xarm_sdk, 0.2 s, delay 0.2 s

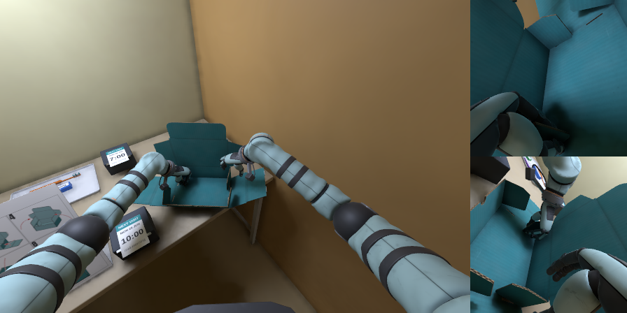R 567 -12 928, 17 -5 -98, 49 87 4, 59, tips 12 7 105, 17 78 104, 3 78 104. L 608 200 814, 6 10 -99, -59 81 5, 0, tips 12 -29 103, 17 -37 103, 3 -44 101. Base. Head -2 40. Camera 104 -3 1441, 73 -3 -69, -3 -100 0
right.set_servo_cartesian([566.5, -12.1, 927.5, 177.5, 9.9, 150.4])
right.set_gripper_position(617)
right.move_thumb(12.3, 7.1, 105.0)
right.move_index(17.0, 78.2, 103.9)
right.move_middle(3.0, 78.4, 103.7)
left.set_servo_cartesian([608.5, 199.8, 813.5, 177.4, 5.8, -144.4])
left.set_gripper_position(0)
left.move_thumb(11.6, -28.6, 103.5)
left.move_index(17.1, -36.9, 103.2)
left.move_middle(3.5, -43.7, 100.7)
base.move(0.0, 0.0, 0.0)
head.move(-1.9, 39.8)

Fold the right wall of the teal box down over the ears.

right.set_servo_cartesian([532.1, -42.0, 952.8, 175.2, -1.7, 127.8])
right.set_gripper_position(850)
right.move_thumb(12.3, -8.0, 104.1)
right.move_index(18.0, 86.4, 104.7)
right.move_middle(3.7, 87.6, 104.8)
left.set_servo_cartesian([606.9, 200.9, 796.2, 177.3, 5.5, -144.7])
left.move_thumb(17.4, -61.2, 87.2)
left.move_index(15.6, -21.4, 93.8)
left.move_middle(3.5, -43.9, 100.7)
base.move(-0.2, 0.0, 0.0)
